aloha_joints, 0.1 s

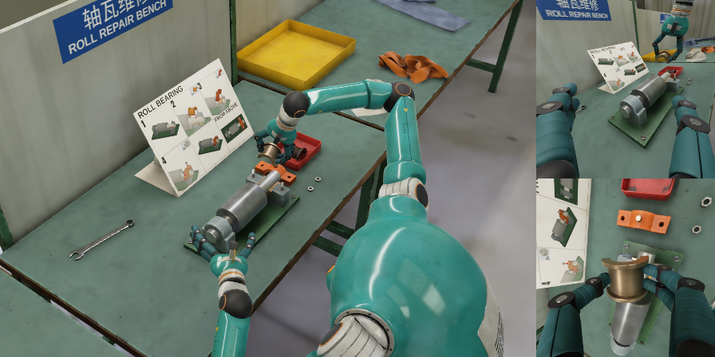R joints -11 112 50 116 -88 81 40, 470 -408 177, 36 -16 -92, -93 -3 -36, 42, tips 0 -29 144, 12 30 146, -12 30 146. L joints 56 50 -29 138 37 -37 104, 458 -25 195, 50 -87 -7, -85 -47 -23, 126, tips 0 75 145, 12 -74 147, -12 -74 147. Torso joints 392. Base. Camera 20 917 1258, 25 -72 -65, -94 -34 2
[0.979, 0.872, -0.514, 2.409, 0.647, -0.641, 1.823, 1.00, 0.000, 0.075, 0.145, 0.012, -0.074, 0.147, -0.012, -0.074, 0.147, -0.197, 1.954, 0.881, 2.016, -1.539, 1.418, 0.694, 0.33, 0.000, -0.029, 0.144, 0.012, 0.030, 0.146, -0.012, 0.030, 0.146, 0.392, 0.000, 0.000, 0.000]

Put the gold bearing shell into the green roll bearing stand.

[0.979, 0.872, -0.514, 2.409, 0.647, -0.640, 1.823, 1.00, 0.000, 0.075, 0.145, 0.012, -0.074, 0.147, -0.012, -0.074, 0.147, -0.242, 2.051, 0.845, 1.880, -1.356, 1.409, 0.711, 0.21, 0.000, 0.002, 0.132, 0.012, 0.004, 0.138, -0.012, 0.004, 0.138, 0.392, 0.000, 0.000, 0.000]
